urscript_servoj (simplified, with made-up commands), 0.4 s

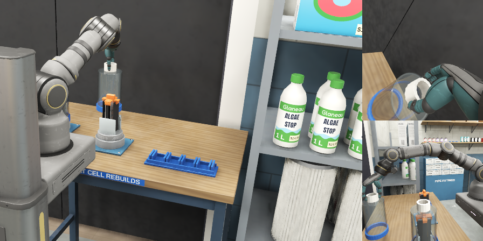R joints 20 55 48 56 -38 45 0, 680 74 230, 0 0 -100, 94 33 0, 44, tips 13 11 105, 18 67 105, 3 67 105. Torso joints 583. Base. Camera -861 -577 657, 91 19 -37, 24 -97 8
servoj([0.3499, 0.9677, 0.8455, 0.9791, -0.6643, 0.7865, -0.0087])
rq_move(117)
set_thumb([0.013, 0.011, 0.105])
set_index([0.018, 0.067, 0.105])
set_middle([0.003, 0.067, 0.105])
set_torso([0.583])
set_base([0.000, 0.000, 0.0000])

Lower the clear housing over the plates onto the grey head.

servoj([0.4903, 0.9714, 1.1326, 0.8712, -0.5829, 1.0745, -0.4542])
rq_move(164)
set_thumb([0.015, 0.042, 0.096])
set_index([0.017, 0.047, 0.101])
set_middle([0.003, 0.055, 0.102])
set_torso([0.584])
set_base([0.000, 0.000, 0.0002])
